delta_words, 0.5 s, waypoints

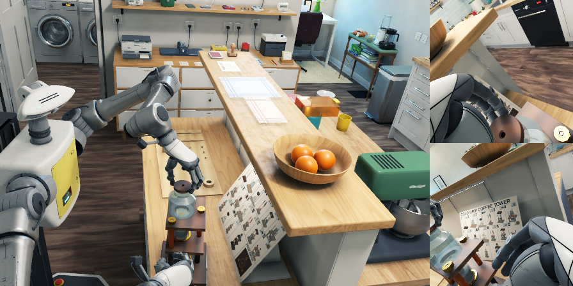R -57 798 720, -27 50 82, 95 0 31, 19, tips 16 33 134, 25 69 135, 6 68 135, -11 69 131. L -42 725 961, 0 100 0, -95 0 32, 52, tips 13 -16 134, 26 -84 135, 7 -84 135, -11 -47 60. Base. Camera 1888, 4 50 86, 100 -8 0

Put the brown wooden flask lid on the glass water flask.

R right 0 open 1t500500500i500500500m500500500r500500500 L up 10 open 12t499505500i500494500m500494500r500502505 B500500500
